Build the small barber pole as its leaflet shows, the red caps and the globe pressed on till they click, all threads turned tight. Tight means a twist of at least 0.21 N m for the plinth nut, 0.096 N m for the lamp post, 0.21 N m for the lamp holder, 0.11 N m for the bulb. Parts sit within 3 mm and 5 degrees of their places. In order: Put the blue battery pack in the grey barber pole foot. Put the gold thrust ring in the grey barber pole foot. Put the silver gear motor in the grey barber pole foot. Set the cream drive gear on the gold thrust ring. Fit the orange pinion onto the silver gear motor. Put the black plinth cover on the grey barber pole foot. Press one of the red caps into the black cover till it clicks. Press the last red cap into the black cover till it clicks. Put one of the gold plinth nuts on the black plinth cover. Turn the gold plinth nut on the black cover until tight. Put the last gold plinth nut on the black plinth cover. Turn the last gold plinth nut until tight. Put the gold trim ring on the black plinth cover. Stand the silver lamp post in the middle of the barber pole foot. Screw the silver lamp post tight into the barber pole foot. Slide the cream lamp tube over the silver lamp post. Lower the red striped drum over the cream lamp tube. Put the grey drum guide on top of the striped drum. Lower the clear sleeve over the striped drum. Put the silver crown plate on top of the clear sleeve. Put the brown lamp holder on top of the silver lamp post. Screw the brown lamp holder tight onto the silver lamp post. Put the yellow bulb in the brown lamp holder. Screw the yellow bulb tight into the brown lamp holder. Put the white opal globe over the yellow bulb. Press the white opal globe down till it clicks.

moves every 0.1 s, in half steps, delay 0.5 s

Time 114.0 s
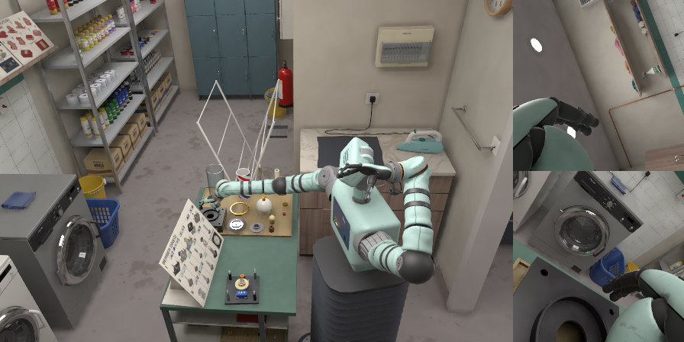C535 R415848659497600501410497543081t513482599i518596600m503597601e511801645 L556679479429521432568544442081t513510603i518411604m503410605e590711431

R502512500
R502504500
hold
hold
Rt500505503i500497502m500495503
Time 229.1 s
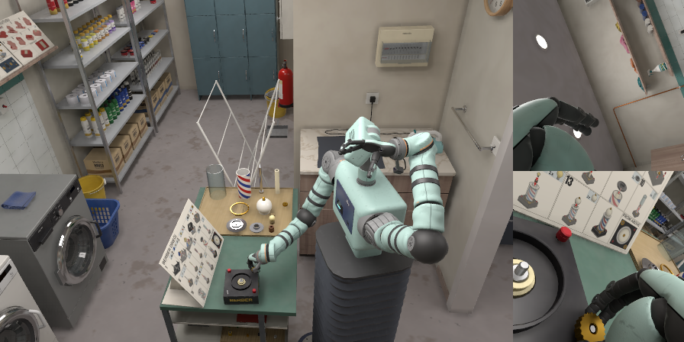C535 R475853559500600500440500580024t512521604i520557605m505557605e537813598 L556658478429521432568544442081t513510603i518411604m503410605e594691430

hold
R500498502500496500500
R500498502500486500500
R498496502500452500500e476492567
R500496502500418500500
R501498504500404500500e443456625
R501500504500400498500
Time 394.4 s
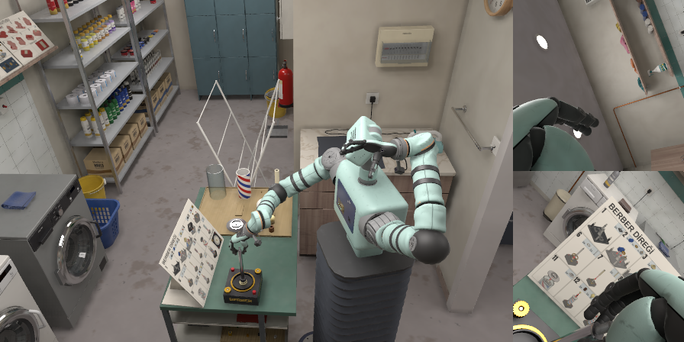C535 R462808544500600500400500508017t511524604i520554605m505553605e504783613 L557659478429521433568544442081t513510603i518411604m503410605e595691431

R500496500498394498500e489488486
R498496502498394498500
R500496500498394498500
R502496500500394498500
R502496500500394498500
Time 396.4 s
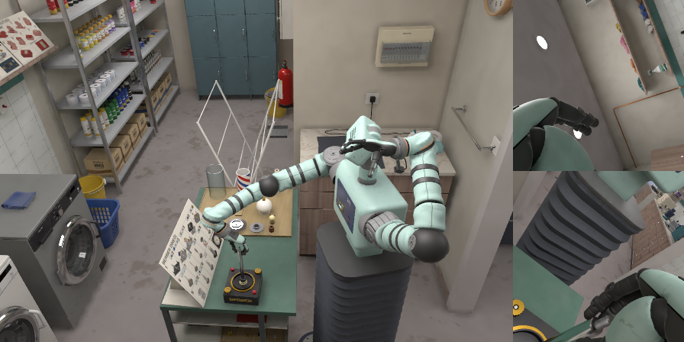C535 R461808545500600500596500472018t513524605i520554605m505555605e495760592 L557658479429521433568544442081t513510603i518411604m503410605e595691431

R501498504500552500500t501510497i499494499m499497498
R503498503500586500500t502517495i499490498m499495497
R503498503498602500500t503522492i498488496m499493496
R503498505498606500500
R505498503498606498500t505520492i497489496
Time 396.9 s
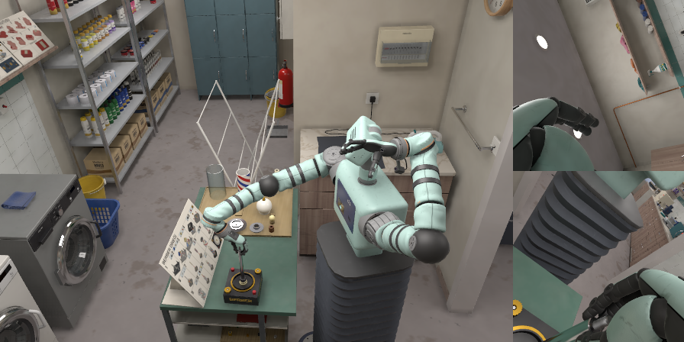C535 R462808544500600500595500468011t513528606i520552606m506550606e495760593 L557658479429521433568544442081t513510603i518411604m503410605e595691431

R504498501498606498500i497488496e529530576
R504496499498604500500t506519493
R504498499498604500500e520512547
R503498497498604500500
R503498497498604502500t507520492e507512503
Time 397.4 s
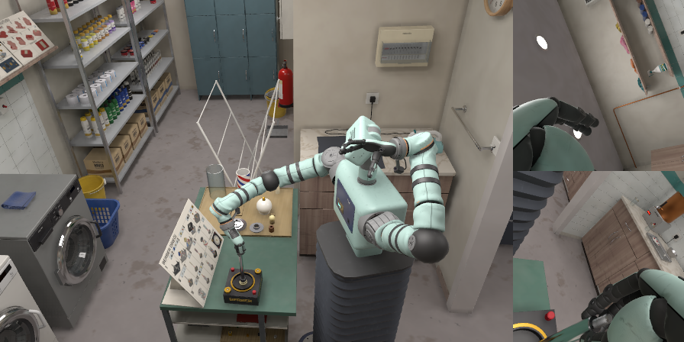C535 R461808545499600501547501412005t510531604i521551606m504546604e497769616 L556658479429521433568544442081t513510603i518411604m503410605e595691431

R503498497498604502500
R501498496498606500500
R501498496500606500500
R501498496500606502500t509520492i497488495
R499498496502606502500
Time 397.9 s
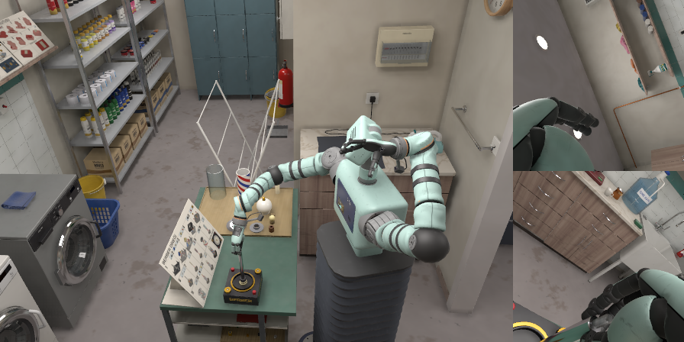C535 R462808545501600501452501412005t510531604i521550606m504546604e503774630 L557658479429521433568544442081t513510603i518411604m503410605e595691431

R497498497502598502500
R497496497502560502500m501497499
R497496497
R496498499500504502500
hold
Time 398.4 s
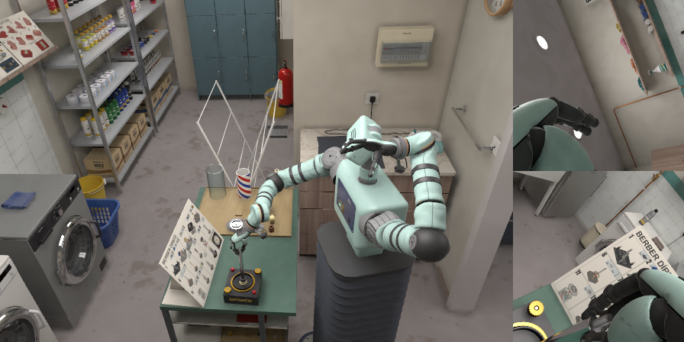C535 R462808545501600499400501493005t510531604i521550606m504546604e502778619 L557658479429521433568544442081t513510603i518411604m503410605e595691431

hold
hold
R498498498
Rt509520492i497487495
hold
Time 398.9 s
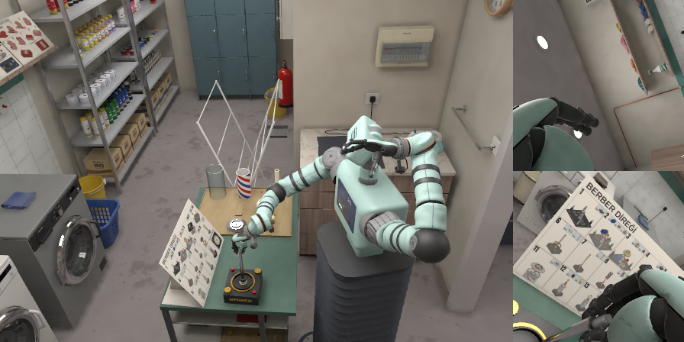C535 R462808545500600500408500539005t510531605i520550606m505546604e503781606 L557658479429521433568544442081t513510603i518411604m503410605e595691431

hold
Rt508518493i498488496m500498499
R495498497t503508498i499495499m500499500
Rt499500500i500500499m500501500
R495498497t500499500i500501500m500502500
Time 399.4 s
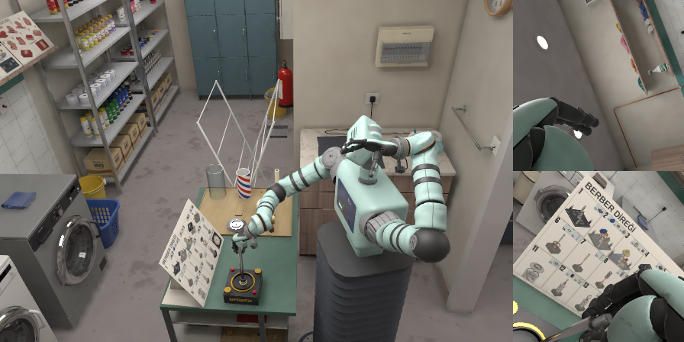C535 R463808545500600500408500539005t511531605i520551606m505546604e503781606 L557658479429521433568544442081t513510603i518411604m503410605e595691431

Rt500499500i500502500m500503500
Rt501498499i500503500m500503500
Rt501496500i500505500m500506501
Rt502496499i499502500m501507501
Rt503497499m501507501
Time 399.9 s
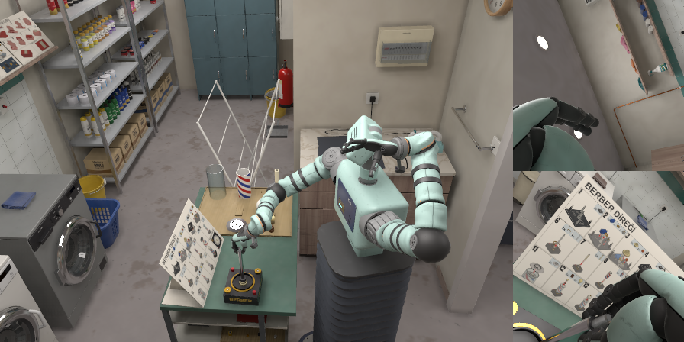C535 R462808545500600500408500539007t511529605i521552606m505546604e503781606 L557658479429521433568544442081t513510603i518411604m503410605e595691431

R502496502t502499500m501503501
Rt501500500
R503496503500498500500t500501500m500499500
R503496503500490500500
R500498502500458500500t500501500
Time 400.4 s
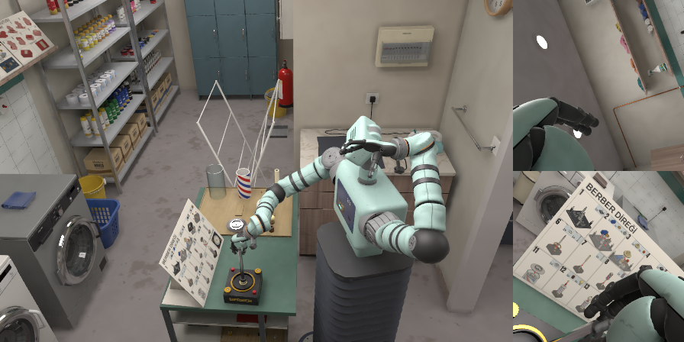C535 R462808544500600500408500539018t511524605i520556606m505553605e503781606 L557659479429521433568544442081t513510603i518411604m503410605e595691431

R500498502500420498500
R501496504500400498500i500499499
R503496505498394500500
R503496503498392500500
R502496502498392500500
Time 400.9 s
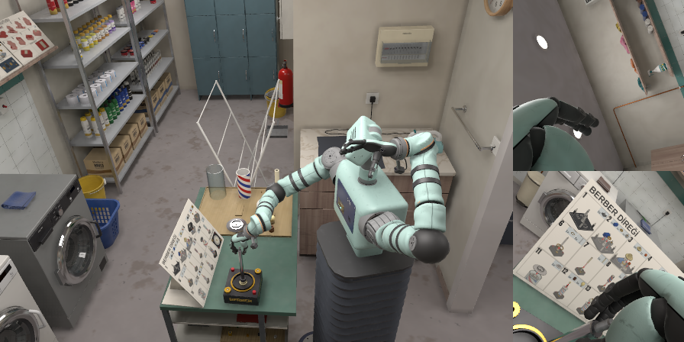C535 R462808544500600500405500532019t513524604i520555606m506555605e503781607 L557659479429521433568544442081t513510603i518411604m503410605e595691431

R500496502498394498500
R500496502498394498500
R500496500498394498500
R498494500498394498500
R500494500498394498500e479492443
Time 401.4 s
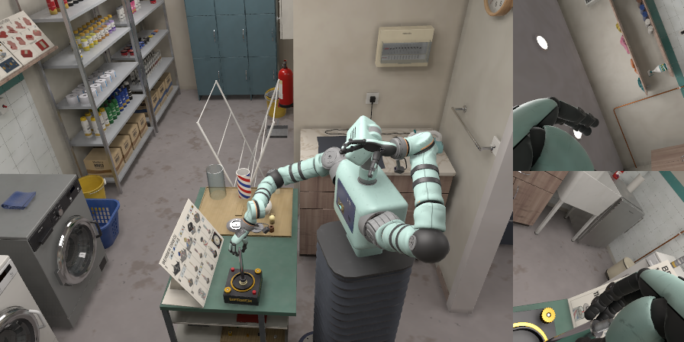C535 R462808544500600502419501441018t513524604i520554605m506555605e503776626 L557658479429521433568544442081t513510603i518411604m503410605e595691431

R502496500498394498500
R504496499498392498500
R504494499500392500500
R503494497500394500500
R504496499502396500500
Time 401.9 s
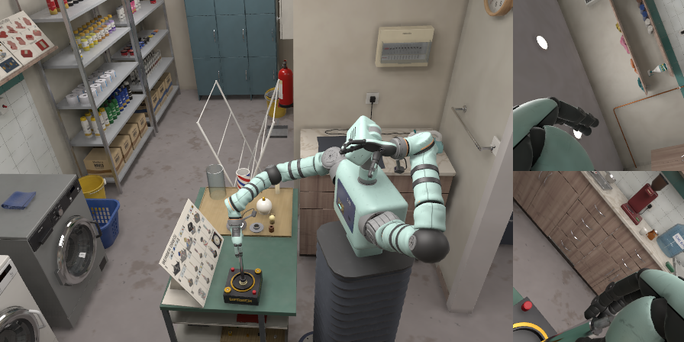C535 R462808545499600501506501400017t513524604i520554605m506555605e501771627 L557658479429521433568544442081t513510603i518411604m503410605e595691431

R502496500502430502500
R502494500502472502500
hold
R503496505
hold
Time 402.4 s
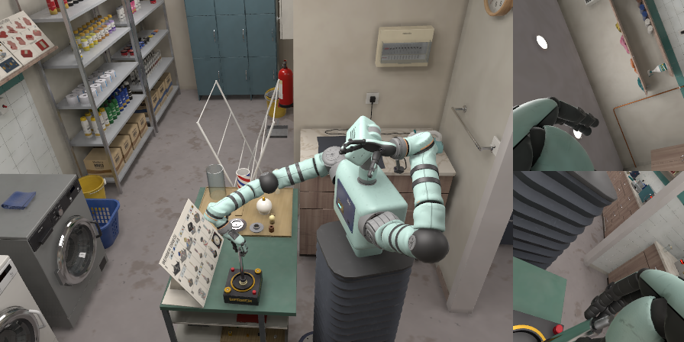C535 R462808545500600499587499451017t513524604i520554605m506555605e495764603 L557658479429521433568544442081t513510603i518411604m503410605e595691431

Rt500501500m500498500
Rt500505500i500497500m500495500
hold
R504498501498502500500i500497500m500495500
R503496503498504500500t500499500i500501500m500495500
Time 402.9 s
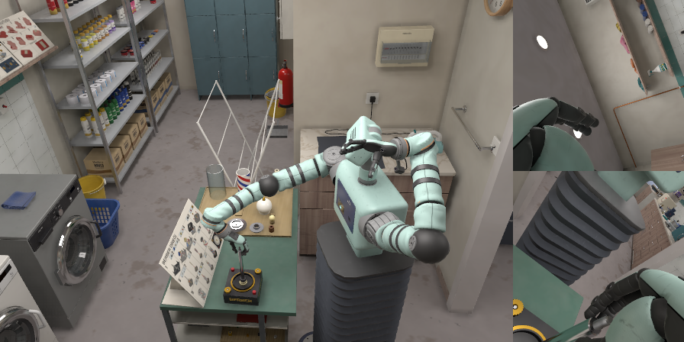C535 R462808544500600500596500471017t513524604i520554605m506555605e495760592 L557658479429521433568544442081t513510603i518411604m503410605e595691431

R503496503500508500500m500495500
R503498503500514500500t500506499i500498500m500498499
R501498504500544500500t501514496i499495499m499496497
R501498504500580498500i499494499
R501498504500600498500t502514495i499495498m499495497
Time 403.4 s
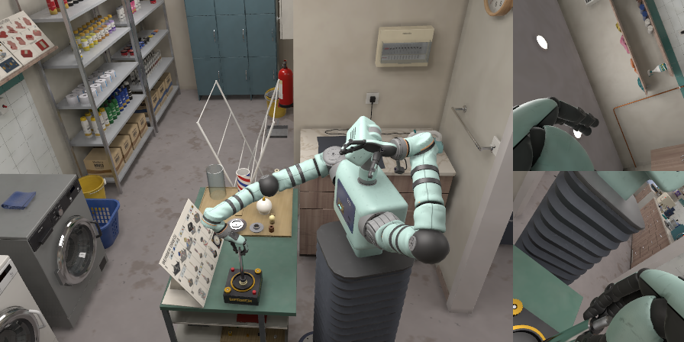C535 R462808544500600500596500471011t513527605i520552605m506550605e495760593 L557659478429521433568544442081t513510603i518411604m503410605e595691431

R503498505498606500500t503515495i499494498m500495498
R505496505498606500500t504516494i499492497m500495497
R505496503498604500500t505517494i499491497m500495498
R506498501498604500500m500494497
R506498501498604500500t506516494i498490497e519508551
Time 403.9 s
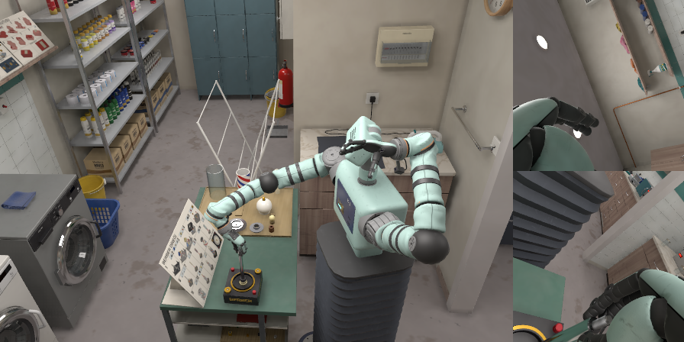C535 R462808544500600501574501432008t511529604i520551605m505547604e495764604 L556659478429521433568544442081t513510603i518411604m503410605e595691431

R506496499498604500500
R506496499498604500500
R505498497498606500500e501514484
R505498495498606500500
R503498495500606500500
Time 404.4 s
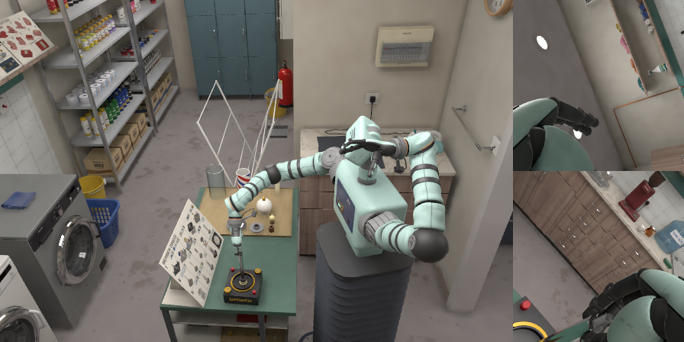C535 R461808545500600501483501401005t510531604i521551605m505546604e501770628 L557658479429521433568544442081t513510603i518411604m503410605e595691431

R503496495500606500500t507517493i498490496m499495498
R501496494500606502500
R501498494502602502500
R499496494502568502500
R497496497502526502500
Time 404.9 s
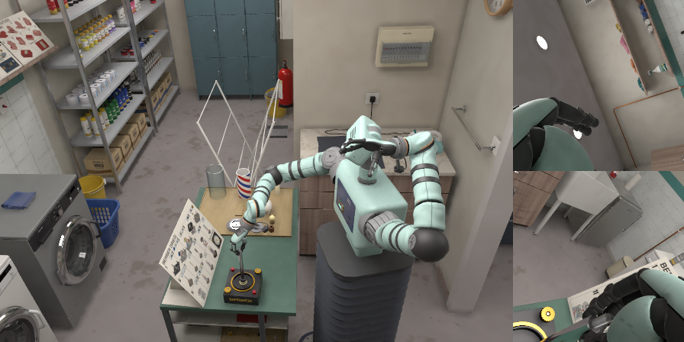C535 R462808545501600500408501460005t511531604i520551605m505546604e502773628 L557658480429521433568544442081t513510603i518411604m503410605e595691431

R498496498t508518493m500497499
hold
R498498500
hold
Rt508518493i497489496
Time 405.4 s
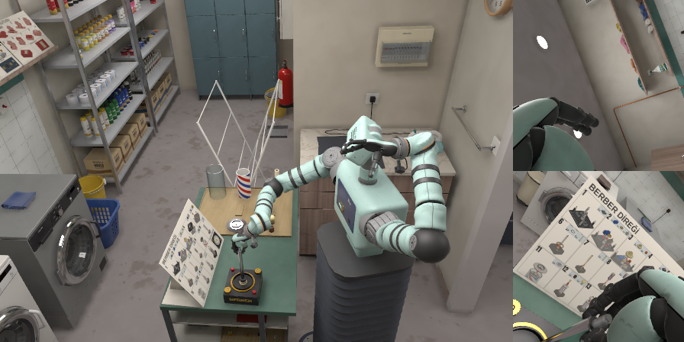C535 R462808545500600499407501538005t511530604i520551605m504545604e500776609 L557658479429521433568544442081t513510603i518411604m503410605e595691431

hold
Rt508517493i498490496m500498499
Rt504508497i499495498m500499499
R497496497t499500500i501500500m500501500
Rt500499500i500501500
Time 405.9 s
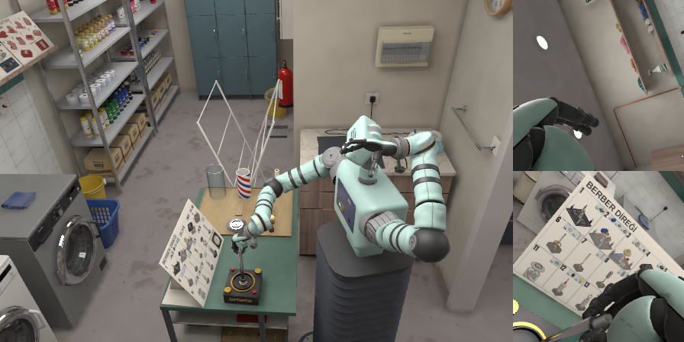C535 R462808545500600500408500538005t511530604i520551605m504545604e500776608 L557658479429521433568544442081t513510603i518411604m503410605e595691431

Rt500499500i500502500m500502500
Rt501498500i500502500m500503500
Rt501497500i500503500m500505501
Ri500502500
Ri500499500m500503500
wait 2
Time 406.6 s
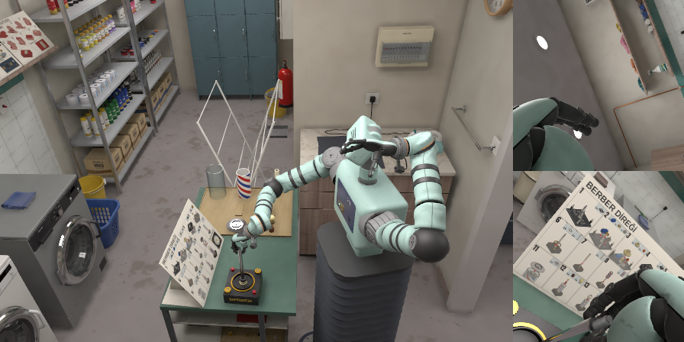C535 R462808545500600500408500538009t510528604i520553605m504546604e500776608 L557658479429521433568544442081t513510603i518411604m503410605e595691431

R503496503500498500500
R502496502500494500500m500499500
R500498502500466500500
R501498504500428500500i500501500m500501500
R503498503498402500500
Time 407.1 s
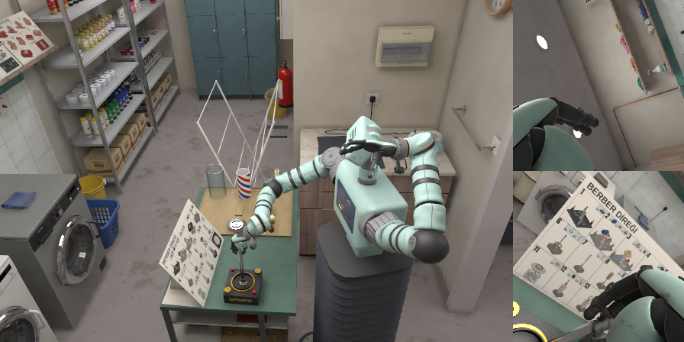C535 R462808544500600500408500538014t511525604i520553605m504551604e500776608 L557659479429521433568544442081t513510603i518411604m503410605e595691431

R503496503498394500500
R501496504498394500500
R501496504498394500500
R501496504498394498500t501500500m501501501
R500496502498394498500m501502501
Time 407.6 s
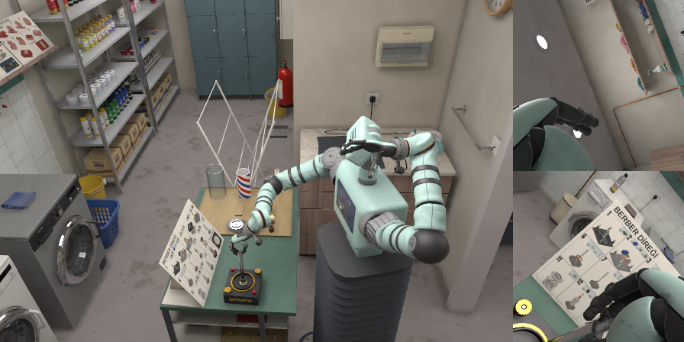C535 R462808544501600501400501502015t511525604i520553605m504551604e500776614 L557659478429521433568544442081t513510603i518411604m503410605e595691431

R500496500498394498500t502500500
R500496500498394498500
R502496500498394498500i500501500m500501500
R502496500498394498500t500499500
R502496500500394498500
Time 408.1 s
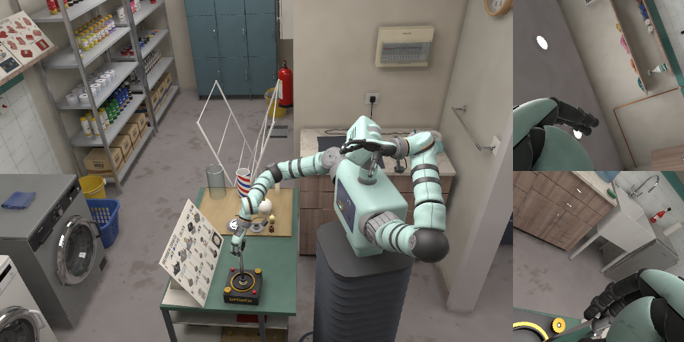C535 R462808545500600501445501416016t511525604i520554605m505552605e502771631 L557658479429521433568544442081t513510603i518411604m503410605e595691431

R504496499500394500500
R504494499500392500500
R504494499502392500500
R504496499502422500500
R504496501502464500500
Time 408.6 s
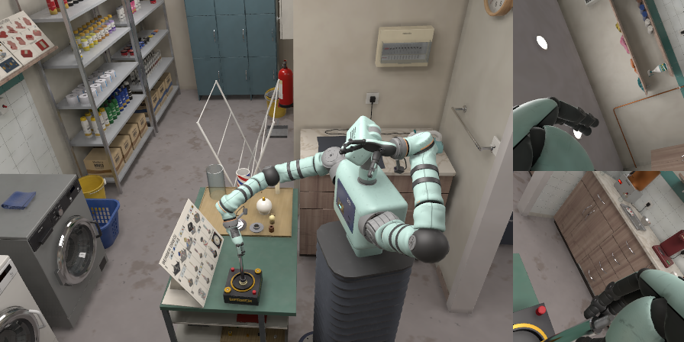C535 R462809545500600500541500409017t512525604i520554605m505554605e498768622 L557658479429521433568544442081t513510603i518411604m503410605e595691431

hold
hold
hold
hold
Rt500503500i500498500m500497500
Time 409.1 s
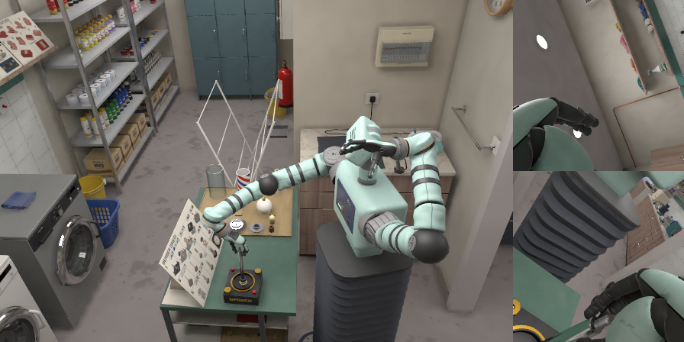C535 R462808544501600499595499470018t512524604i520555605m505554605e495760594 L557659478429521433568544442081t513510603i518411604m503410605e595691431

R502496500500502502500t500504500i500496500m500496500
R502496500t500504500m500496500
R502496502500504500500t500504500i500496500m500495500
R503498503500508500500t500499500i500501500m500496500
R503498503500518500500i500501500m500495500
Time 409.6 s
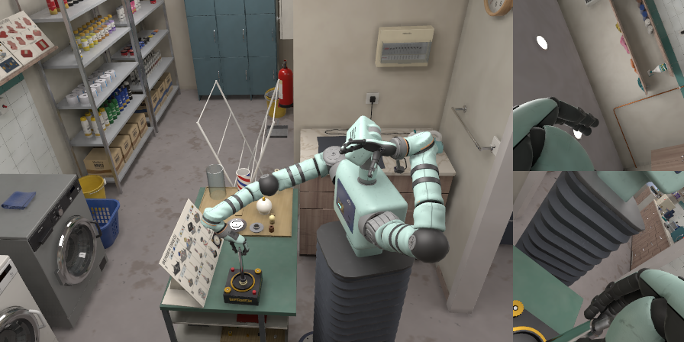C535 R462808545501600500596499472018t512524604i520555605m505554605e495759592 L557658479429521433568544442081t513510603i518411604m503410605e595691431

R501498504500552500500t501503499i499498499m500499499
R501498504498586500500t502512497i499494499m500497498
R501498506498602500500t502519494i498491498m500495497
R503496505498606500500t502519493i499490497m500493496
R503496503498606500500m499492496
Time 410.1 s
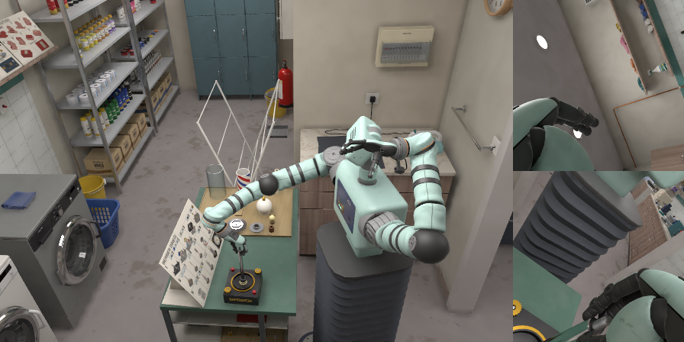C535 R462808544500600500594500466011t512526605i520552605m505548605e495759594 L557658479429521433568544442081t513510603i518411604m503410605e595691431

R505498503498606500500t505517494i498490496
R504496501498604500500
R504496499496604501500i497490496m500494497e516504546
R504496499496604501500
R506496499498604500500t507517493m501496498
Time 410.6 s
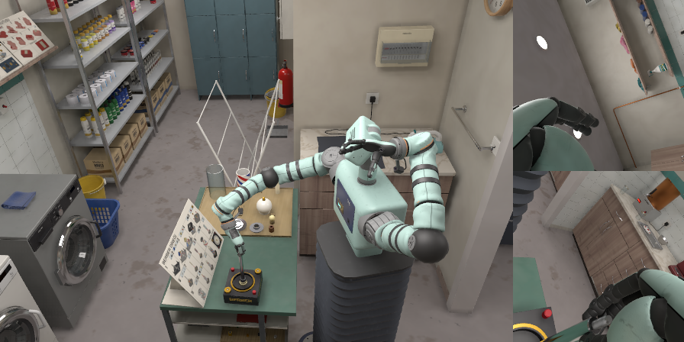C535 R461808544500600501538502407007t510530604i520550605m506548605e497767617 L556658479429521433568544442081t513510603i518411604m503410605e595691431

R505496497498604500500
R503496497498604500500
R505496495500606500500
R503496493500606502500e489518421
R503496493500606502500
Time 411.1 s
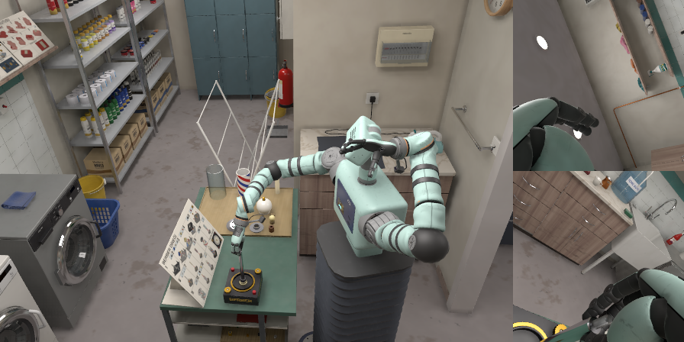C535 R462808545500600501443501418005t510530604i520550605m504544603e501768632 L557658479429521433568544442081t513510603i518411604m503410605e595691431

R501496494502598502500
R499496494502560502500
R499496494502522502500t506517494i498489496m499497499
hold
hold
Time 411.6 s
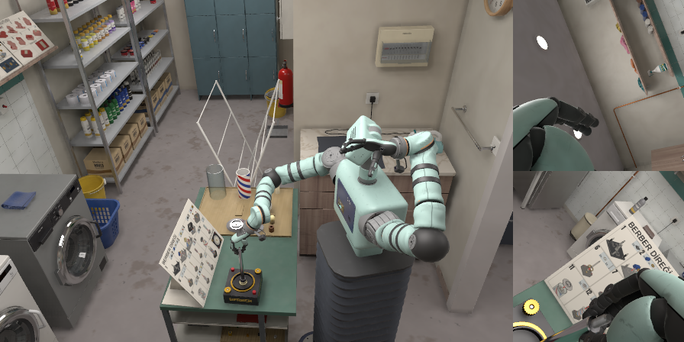C535 R462808545501600499400501503005t511530604i520550605m505544603e499771621 L557658480429521433568544442081t513510603i518411604m503410605e595691431

hold
hold
R500498498
hold
hold
